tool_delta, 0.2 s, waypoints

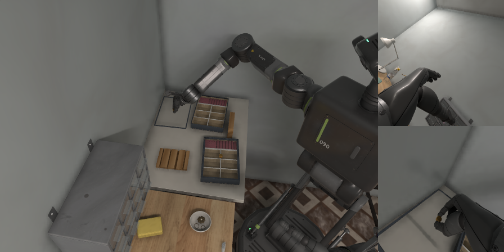R -78 993 1087, -29 96 -1, -16 -4 99, 4, tips 15 33 125, 16 59 126, 6 44 68, -10 40 59, -21 40 54. L 188 596 240, -85 -15 50, 42 36 83, 96, tips 15 12 123, 21 -106 124, 4 -106 125, -13 -107 122, -28 -104 102. Camera 1075, 0 72 70, 100 0 0

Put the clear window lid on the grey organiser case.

R466504460500500501496t502513497i502488496m500500497r500501498l500501499 L500500500
